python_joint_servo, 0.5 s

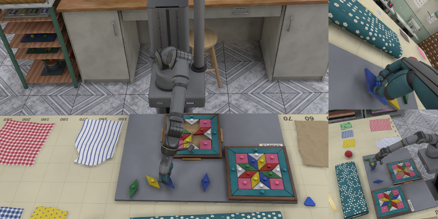R joints -25 51 -30 70 3 32 35, 665 27 52, 0 0 -100, 90 -44 0, 8, tips 13 28 104, 21 50 105, 5 49 105. Torso joints 540. Base. Camera 1477 152 1270, -70 -9 -71, -6 100 -7
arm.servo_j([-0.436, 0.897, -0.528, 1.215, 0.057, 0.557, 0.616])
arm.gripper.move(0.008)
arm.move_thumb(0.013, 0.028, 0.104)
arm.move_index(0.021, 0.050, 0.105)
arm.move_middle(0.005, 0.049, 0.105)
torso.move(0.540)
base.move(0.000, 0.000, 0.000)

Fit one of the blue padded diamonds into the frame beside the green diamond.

arm.servo_j([-0.857, 0.611, -0.793, 1.705, -0.088, 0.521, 0.901])
arm.gripper.move(0.000)
arm.move_thumb(0.013, 0.032, 0.104)
arm.move_index(0.020, 0.048, 0.104)
arm.move_middle(0.005, 0.048, 0.105)
